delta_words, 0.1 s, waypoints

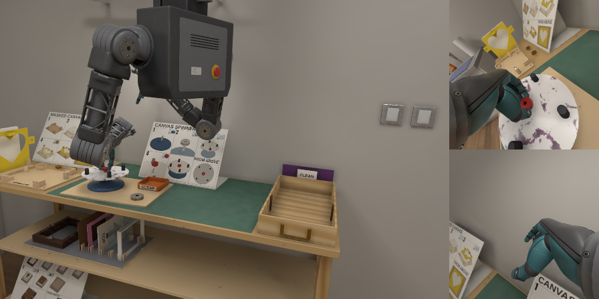R -421 145 1643, -46 85 25, 6 -25 97, 48, tips 15 3 124, 15 90 125, 6 44 74, -10 40 66. L -514 433 1379, 0 100 1, 93 0 -36, 23, tips 14 -28 124, 24 -66 125, 6 -66 125, -10 -43 56. Base. Camera 533, 1 23 97, 100 -5 0

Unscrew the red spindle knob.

R left 1 ccw 1 close 1t500500501i501500500m500500500r500500500 L left 1 away 1 ccw 45 close 16t504483495i499509497m500505498r500501501 B500500500
